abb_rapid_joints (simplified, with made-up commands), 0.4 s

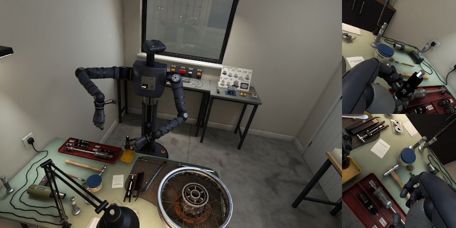R joints 101 60 -110 108 78 -61 42, 521 -270 274, -26 -4 -97, 95 17 -26, 18, tips 17 24 106, 17 70 108, 7 44 74, -10 40 66, -21 40 59. L joints 33 20 -54 78 95 -25 15, 546 -80 166, -21 -90 -37, -97 23 0, 18, tips 15 -31 124, 24 -64 125, 5 -63 125, -10 -43 56, -22 -42 51. Torso joints 782. Base. Camera 1627 181 1157, -84 3 -54, -4 99 11
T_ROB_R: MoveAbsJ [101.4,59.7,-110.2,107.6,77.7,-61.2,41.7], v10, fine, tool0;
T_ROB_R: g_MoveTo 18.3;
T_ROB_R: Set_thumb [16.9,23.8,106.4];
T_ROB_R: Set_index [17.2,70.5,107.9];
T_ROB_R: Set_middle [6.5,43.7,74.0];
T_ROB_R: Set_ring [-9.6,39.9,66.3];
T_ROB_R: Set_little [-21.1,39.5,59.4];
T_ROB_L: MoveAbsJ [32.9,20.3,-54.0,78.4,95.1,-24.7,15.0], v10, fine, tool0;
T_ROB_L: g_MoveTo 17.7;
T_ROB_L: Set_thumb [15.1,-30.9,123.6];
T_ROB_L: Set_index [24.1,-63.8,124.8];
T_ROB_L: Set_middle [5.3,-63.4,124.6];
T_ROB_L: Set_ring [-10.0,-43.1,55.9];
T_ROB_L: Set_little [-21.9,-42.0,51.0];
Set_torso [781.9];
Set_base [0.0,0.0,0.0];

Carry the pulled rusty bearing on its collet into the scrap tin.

T_ROB_R: MoveAbsJ [101.4,59.8,-110.2,107.7,77.7,-61.2,41.7], v10, fine, tool0;
T_ROB_R: g_MoveTo 22.9;
T_ROB_R: Set_thumb [17.9,18.8,114.4];
T_ROB_R: Set_index [16.1,77.4,117.9];
T_ROB_R: Set_middle [5.5,43.7,84.0];
T_ROB_R: Set_little [-21.4,40.0,58.7];
T_ROB_L: MoveAbsJ [33.1,20.4,-54.1,78.6,94.9,-24.7,15.4], v10, fine, tool0;
T_ROB_L: g_MoveTo 2.8;
T_ROB_L: Set_thumb [21.5,-67.0,106.5];
T_ROB_L: Set_index [20.8,-43.5,116.7];
T_ROB_L: Set_middle [5.7,-45.7,115.9];
T_ROB_L: Set_ring [-10.1,-43.4,55.7];
T_ROB_L: Set_little [-21.6,-42.0,50.9];
